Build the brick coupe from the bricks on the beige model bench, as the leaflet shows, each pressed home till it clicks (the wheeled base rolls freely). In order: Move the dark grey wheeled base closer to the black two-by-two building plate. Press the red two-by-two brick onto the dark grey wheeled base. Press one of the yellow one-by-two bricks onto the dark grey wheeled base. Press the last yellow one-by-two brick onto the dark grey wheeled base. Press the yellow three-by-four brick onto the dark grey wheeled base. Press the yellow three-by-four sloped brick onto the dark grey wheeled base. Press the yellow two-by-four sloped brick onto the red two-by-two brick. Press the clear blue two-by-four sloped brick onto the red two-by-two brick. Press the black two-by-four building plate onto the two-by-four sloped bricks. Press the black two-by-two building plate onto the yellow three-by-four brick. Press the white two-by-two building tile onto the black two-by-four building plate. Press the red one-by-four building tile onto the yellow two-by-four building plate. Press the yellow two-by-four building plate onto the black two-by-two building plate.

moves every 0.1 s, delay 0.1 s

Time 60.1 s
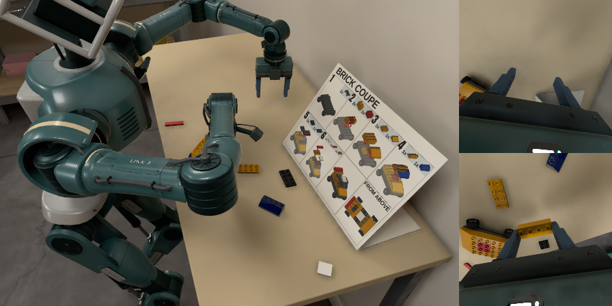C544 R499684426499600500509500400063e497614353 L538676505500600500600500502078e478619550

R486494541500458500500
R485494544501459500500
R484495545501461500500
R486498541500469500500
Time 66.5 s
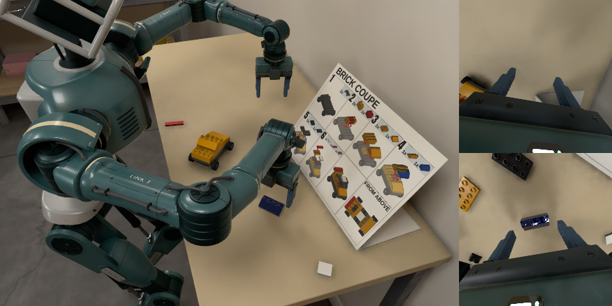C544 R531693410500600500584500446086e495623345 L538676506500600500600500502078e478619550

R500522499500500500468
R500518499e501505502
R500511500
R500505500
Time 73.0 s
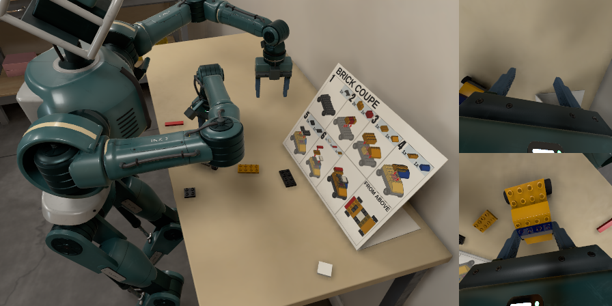C544 R491688466500600501411499546063e502625391 L538676506500600500600500502078e478619550

R499508498
R499501498499500501515
R500499499
hold
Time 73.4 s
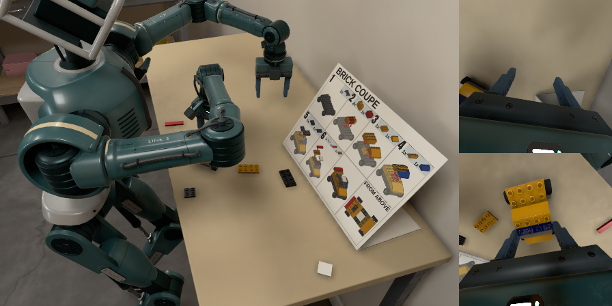C544 R491688466499600501411499546072e502625391 L538677506500600500600500502078e478620550

hold
hold
hold
R500490500
R503480498500503500476
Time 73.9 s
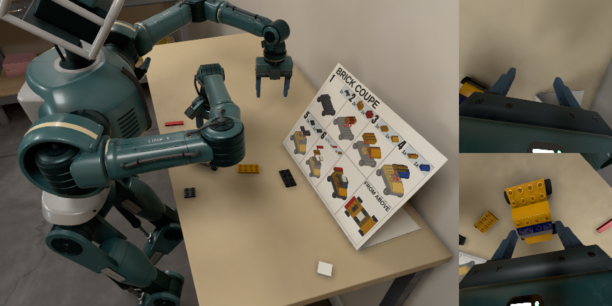C544 R491688466499600500411499546078e502625391 L538676506500600500600500502078e478619550

R516477491500518500500
R529481484500533500500
R535490480500541500500
R535499480500545500500
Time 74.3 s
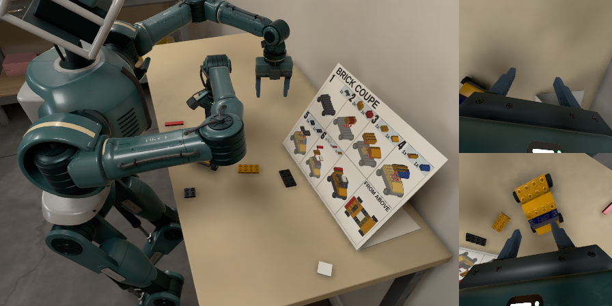C544 R497679462499600500426499567056e502620387 L538676506500600500600500502078e478619550

R533504481500546500500
R531506483500545500500
R530507484500546499500
R530507483500546499500
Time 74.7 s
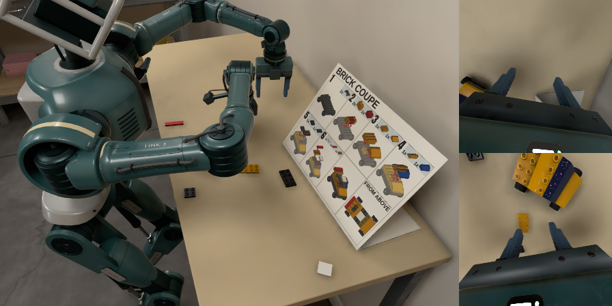C544 R512680454499600501485499599054e502620380 L538676506500600500600500502078e478619550

R529507483500545500500
R529507483500546500500
R531507483500546500500e500499496
R533508482500545500500
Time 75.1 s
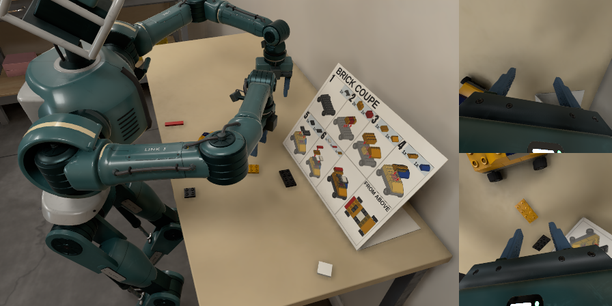C544 R525683447500600500552500585054e502621376 L538676506500600500600500502078e478619550

R536510480500544500500
R535513480500540500500
R526513485500526499500
R515513491500512499500
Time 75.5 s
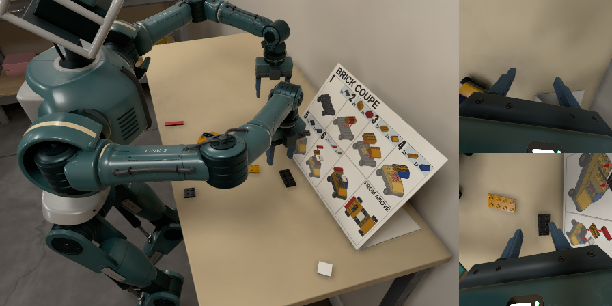C544 R541687439499600500594501535054e502623375 L538677506500600500600500502078e478619550

R507508496
hold
R500500500
R500500500500500500500
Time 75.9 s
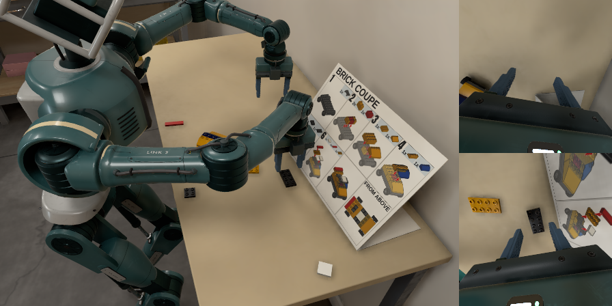C544 R545691437500600500597500524054e503625375 L538677506500600500600500502078e478619550

hold
hold
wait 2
R500509500
R501518500
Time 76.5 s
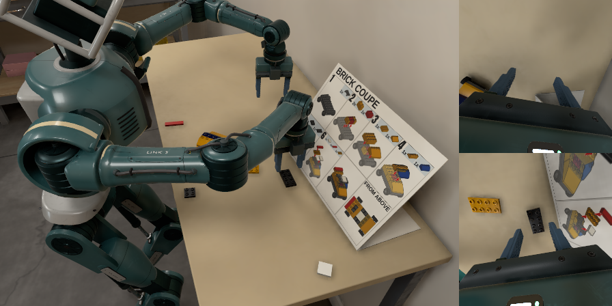C544 R545691437500600500597500524054e503625375 L538676506500600500600500502078e478619550

R501524499501500500500
R501523499
R501518499
R501511500
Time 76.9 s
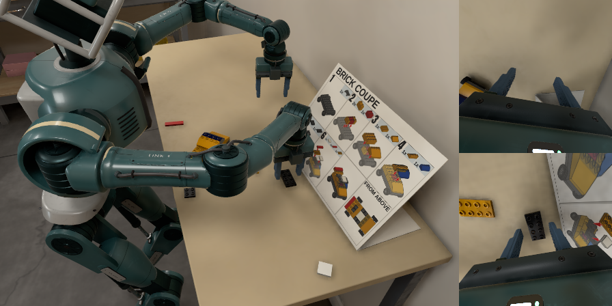C544 R545700436500600501597500524054e503630376 L538677506500600500600500502078e478619550

R500505500
hold
hold
R500500500500500500469
R500499500
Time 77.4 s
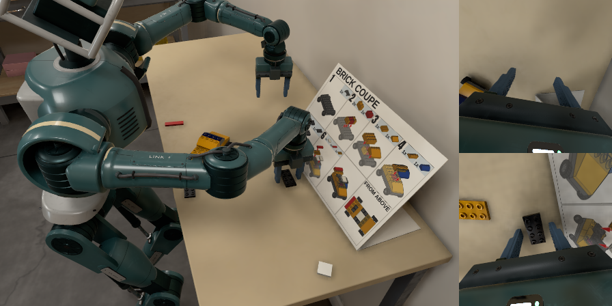C544 R546702436500600501597500524054e503632376 L538676506500600500600500502078e478619550

hold
hold
R500499500
hold
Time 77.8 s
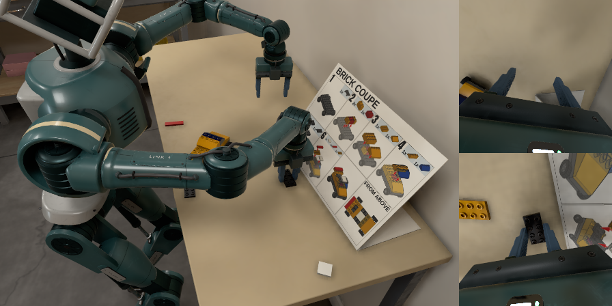C544 R546702436500600501597500524031e503632376 L538677506500600500600500502078e478619550

hold
hold
R498491501
R495482503500499500500
R483477509500495500500
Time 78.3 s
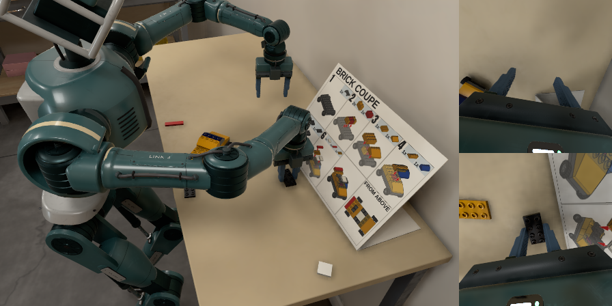C544 R545701436500600501597500524031e503631376 L538677506500600500600500502078e478619550

R469475515500489500500
R459476519500484500500
R455478522500480500500
R453480523499477501500
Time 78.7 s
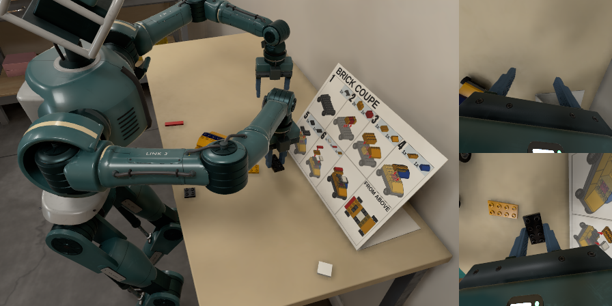C544 R533690442500600501592499539031e502624373 L538676506500600500600500502078e478619550

R453482524499475501500
R453482524500475500500
R453482523500476500500
R452483523500478500500
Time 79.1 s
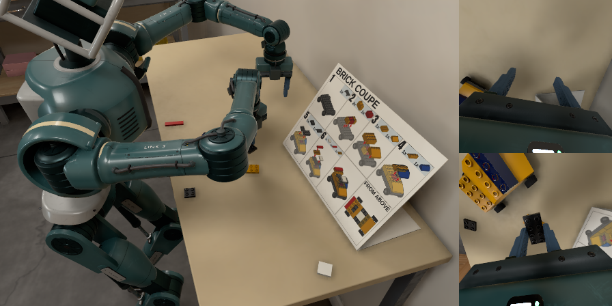C544 R513682452500600501572499569031e502619377 L538677506500600500600500502078e478619550

R454488522499481500500
R462496519499485501500
R472504515500490501500
R486509508
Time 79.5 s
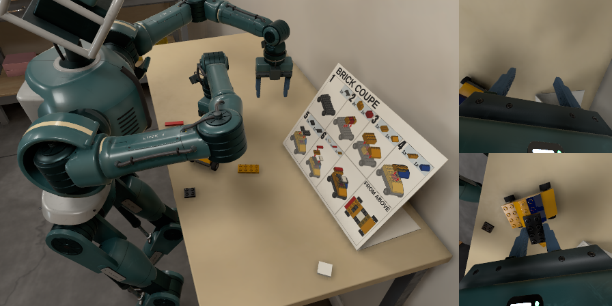C544 R493676461500600500549500587031e501616386 L538676506500600500600500502078e478619550

R496511502500499500500
R499507500
hold
hold
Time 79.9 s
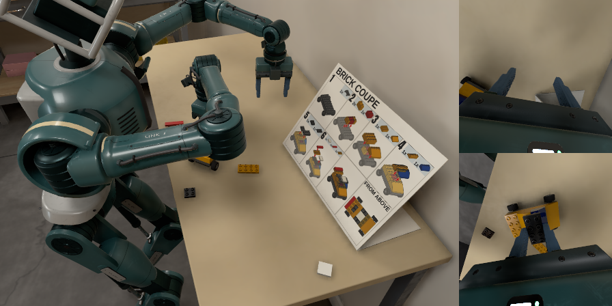C544 R489680462500600500546500589031e501618389 L538677506500600500600500502078e478619550

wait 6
R499504499501500501500
R498507498502499501500
R499507498e500500497
R501505499e500499498
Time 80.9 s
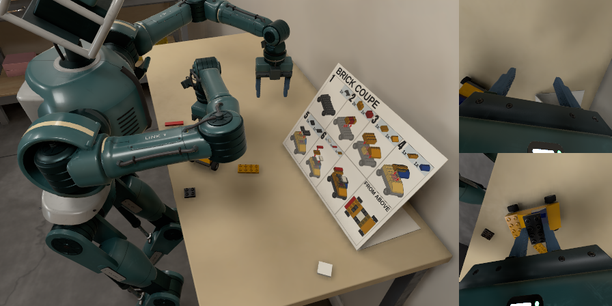C544 R489681462499600501546500589031e502619387 L538677506500600500600500502078e478619550

R502503499
R502504498
R501504499
R500503500
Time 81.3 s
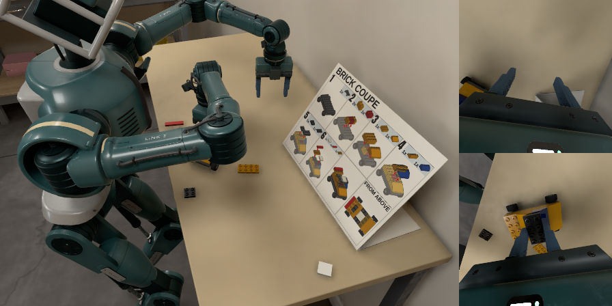C544 R489683461499600502545499589031e502619387 L538676506500600500600500502078e478619550

R500506500
R499508500
R499511499
R499514499
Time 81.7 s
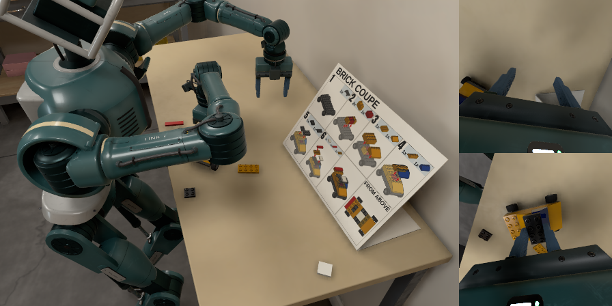C544 R489683462499600502545499589031e502619387 L538676506500600500600500502078e478619550

R499516499
R499518499
R500515499499500501490
hold
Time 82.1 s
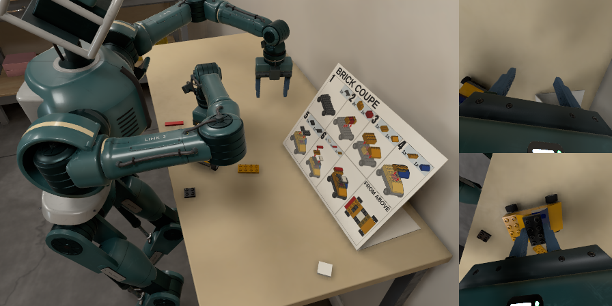C544 R489684462500600502545498589031e502620387 L538676506500600500600500502078e478619550

hold
hold
hold
R499512498
R499508498
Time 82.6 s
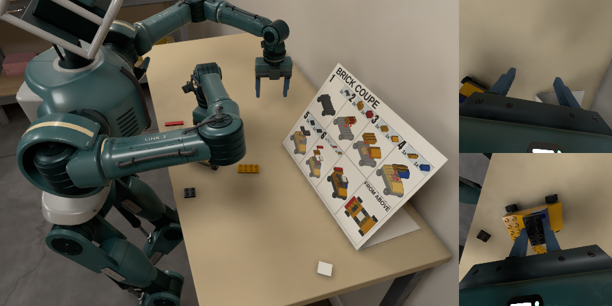C544 R489685462500600502545498589031e502620387 L538676506500600500600500502078e478619550

R499505499
R499502499500500501514
R500501499500500500510
R500501500
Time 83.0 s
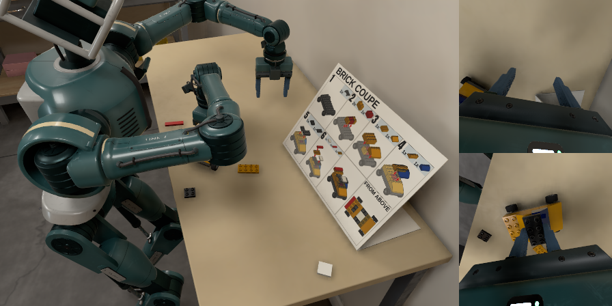C544 R489684461499600502545499589032e502620387 L538677506500600500600500502078e478619550

hold
hold
R500499500
R500496500500500501481
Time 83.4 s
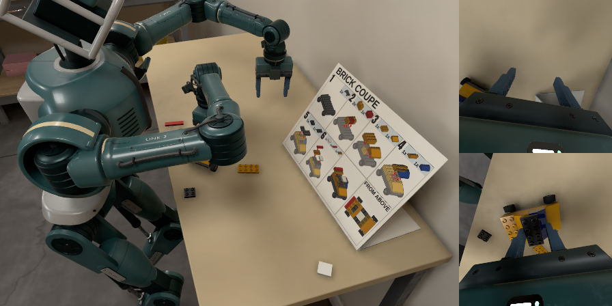C544 R489684461500600502545499589041e502619387 L538676506500600500600500502078e478619550

hold
R500499500
hold
hold
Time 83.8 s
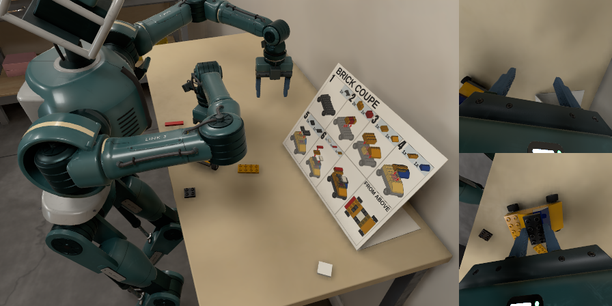C544 R489683461499600502545499589031e502619387 L538676506500600500600500502078e478619550

hold
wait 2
R500500500501500499500
R500499500
R499498501501500500500
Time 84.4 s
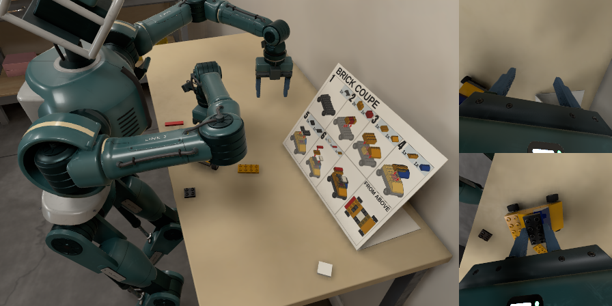C544 R489683461500600503545498589031e502619386 L538676506500600500600500502078e478619550

R499498502
R499499503
R500501502
R501503500
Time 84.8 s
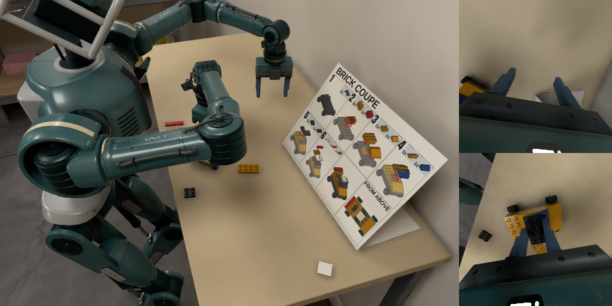C544 R489683462499600503545498589031e502619387 L538676506500600500600500502078e478619550

R501504499
R501504499
R500504500
R500505500
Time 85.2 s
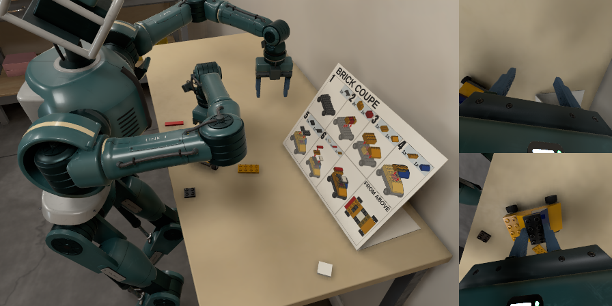C544 R489684462499600503545497589031e502619387 L538676506500600500600500502078e478619550

R500508500
R500510500
R499513499
R499515499
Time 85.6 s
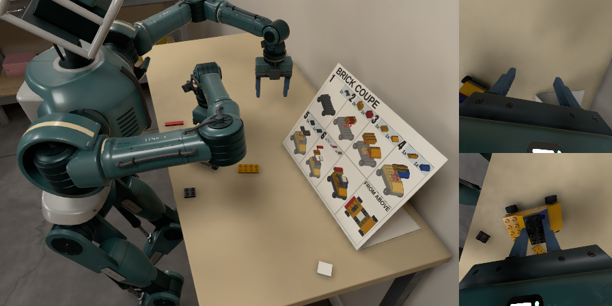C544 R489684463500600504545497589031e502620387 L538676506500600500600500502078e478619550

R499516499
hold
R499516498
hold
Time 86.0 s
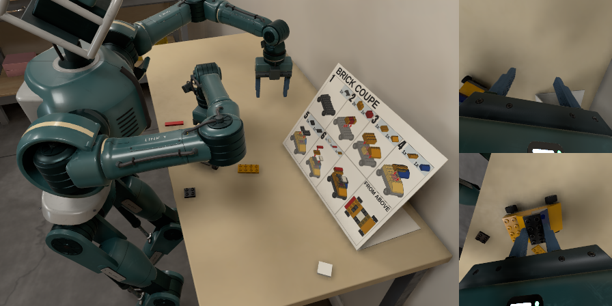C544 R489685463500600504545497589031e502620387 L538676506500600500600500502078e478619550

hold
hold
hold
R499518498
R499519498
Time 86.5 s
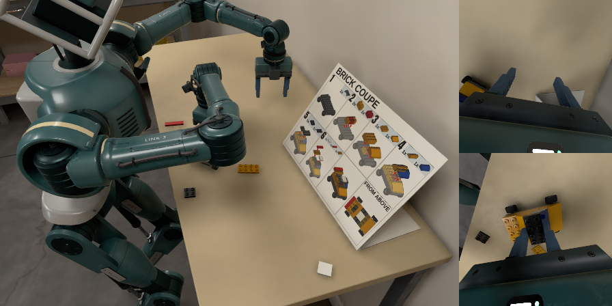C544 R489685463500600504545497589031e502620387 L538676506500600500600500502078e478619550

R499520498
hold
hold
hold
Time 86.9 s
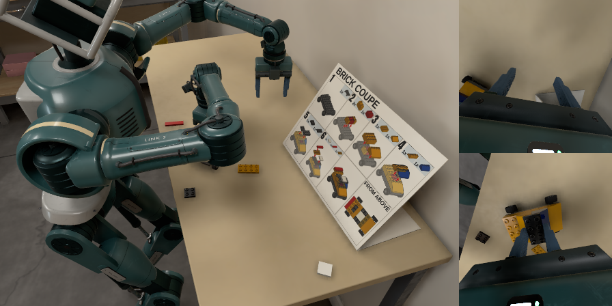C544 R489685463500600504545497589031e502620387 L538676506500600500600500502078e478619550

R499510498
R499501498499500501515
R499499500
hold
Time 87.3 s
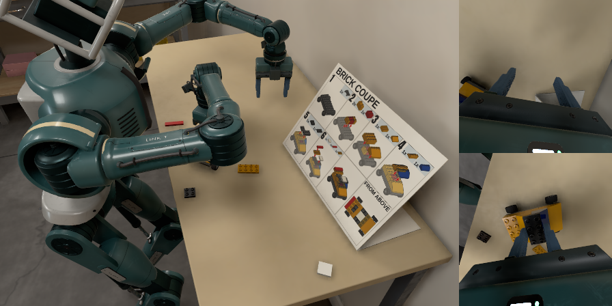C544 R489684462499600503545498589037e502620387 L538677506500600500600500502078e478619550

hold
hold
hold
R500493499
R500487500500502500500
